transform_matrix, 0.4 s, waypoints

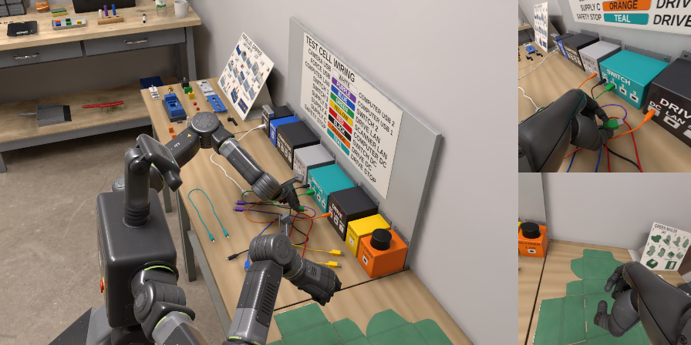R 418 -318 241, 13 22 -97, 87 -50 0, 8, tips 18 30 107, 18 64 108, 7 43 74, -10 41 66, -22 39 60. L 585 161 75, 43 -18 -89, -39 -92 0, 2, tips 15 -36 124, 16 -59 125, 7 -45 63, -10 -43 56, -22 -42 51. Base. Camera 16 -1017 1183, 28 76 -59, 94 -34 0
right matrix: 0.482 0.866 0.130 0.418 0.838 -0.500 0.220 -0.318 0.256 0.003 -0.967 0.241; gripper: 0.008; thumb: 0.018 0.030 0.107; index: 0.018 0.064 0.108; middle: 0.007 0.043 0.074; ring: -0.010 0.041 0.066; little: -0.022 0.039 0.060
left matrix: 0.813 -0.393 0.429 0.585 -0.350 -0.919 -0.180 0.161 0.465 -0.004 -0.885 0.075; gripper: 0.002; thumb: 0.015 -0.036 0.124; index: 0.016 -0.059 0.125; middle: 0.007 -0.045 0.063; ring: -0.010 -0.043 0.056; little: -0.022 -0.042 0.051
base: 0.000 0.000 0.000

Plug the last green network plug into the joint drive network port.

right matrix: 0.482 0.866 0.130 0.419 0.837 -0.499 0.222 -0.318 0.257 0.002 -0.966 0.241; middle: 0.007 0.043 0.075; ring: -0.010 0.040 0.065; little: -0.021 0.039 0.059
left matrix: 0.882 -0.076 0.466 0.601 -0.070 -0.997 -0.030 0.105 0.467 -0.006 -0.884 0.078; gripper: 0.000; thumb: 0.022 -0.073 0.104; index: 0.024 -0.021 0.102; middle: 0.006 -0.045 0.063; little: -0.021 -0.041 0.051
